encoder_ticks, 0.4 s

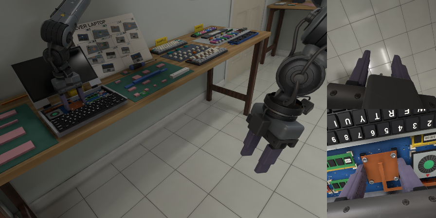R joints 84 29 -127 48 -55 22 -138, 605 -386 25, 0 0 -100, 97 -25 0, 59. L joints 64 33 -60 47 -73 -16 48, 650 322 77, 19 -18 -97, -70 -72 0, 43. Torso joints 455. Base. Camera 1021 334 446, -69 -46 -55, -51 86 -8
3008,2378,599,2592,1423,2294,478,59,2779,2427,1371,2584,1214,1861,2597,43,455,0,0,2048

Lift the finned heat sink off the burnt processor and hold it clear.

3049,2410,609,2659,1396,2272,489,53,2778,2427,1371,2584,1214,1861,2597,43,455,0,0,2048
